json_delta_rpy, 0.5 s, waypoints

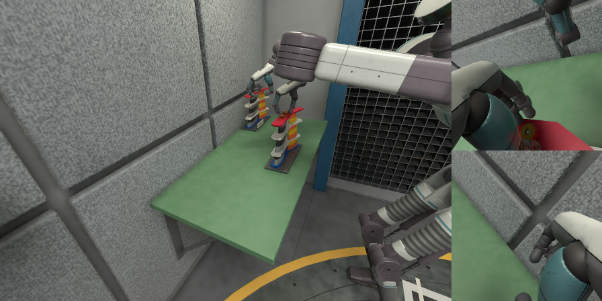R 712 -298 1124, -1 0 -100, 99 17 -1, 31, tips 24 22 136, 24 94 138, 9 54 93. L 572 -213 1073, 0 -1 -100, -93 -37 0, 34, tips 21 -31 154, 34 -85 155, 9 -85 154. Base. Camera 545 826 1422, 29 -82 -49, -95 -29 -8

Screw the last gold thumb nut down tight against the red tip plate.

{"right": {"position": {"x": 0.4, "y": 0.0, "z": -0.3}, "thumb": {"thumb_x": 0.0, "thumb_y": 0.0, "thumb_z": -0.1}, "index": {"index_x": 0.0, "index_y": -0.1, "index_z": 0.0}, "middle": {"middle_x": 0.0, "middle_y": 0.0, "middle_z": 0.1}}, "left": {"position": {"x": 0.9, "y": -1.2, "z": -1.5}, "rotation": {"roll": 0.2, "pitch": 0.0, "yaw": -0.1}, "grip": 0.29, "thumb": {"thumb_x": 0.2, "thumb_y": -0.2, "thumb_z": 0.2}, "index": {"index_x": 0.0, "index_y": 0.1, "index_z": 0.0}}, "base": {"forward": 0.1, "left": 0.1, "turn_left": 0.0}}
